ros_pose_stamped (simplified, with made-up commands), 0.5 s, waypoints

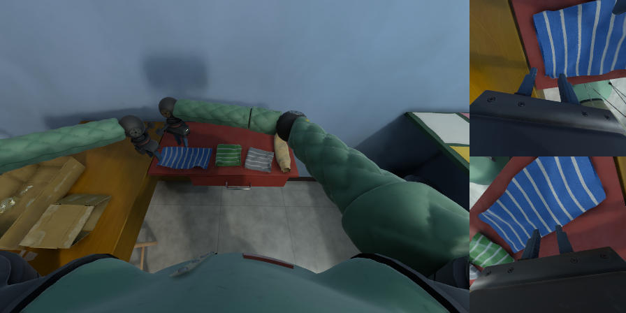R 693 275 830, -6 -1 -100, 41 91 -3, 31. L 618 398 818, 7 -1 -100, -40 -91 -2, 43. Base. Head 0 52. Camera 138 6 1434, 61 0 -79, 0 -100 0
right_pose: {position: {x: 0.6932, y: 0.2745, z: 0.8303}, orientation: {x: -0.208, y: -0.978, z: 0.010, w: 0.026}}
right_gripper: {position: 0.0309}
left_pose: {position: {x: 0.6176, y: 0.3984, z: 0.8181}, orientation: {x: -0.978, y: 0.207, z: -0.037, w: 0.001}}
left_gripper: {position: 0.0428}
base: {forward: 0.0000, left: 0.0000, turn_left: 0.000}
head: {pan: -0.001, tilt: 0.900}

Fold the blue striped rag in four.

right_pose: {position: {x: 0.7132, y: 0.3991, z: 0.8119}, orientation: {x: 0.000, y: -0.999, z: 0.027, w: 0.044}}
right_gripper: {position: 0.0379}
left_pose: {position: {x: 0.6151, y: 0.3980, z: 0.8107}, orientation: {x: -0.999, y: -0.004, z: -0.044, w: -0.029}}
left_gripper: {position: 0.0397}
head: {pan: 0.001, tilt: 0.899}
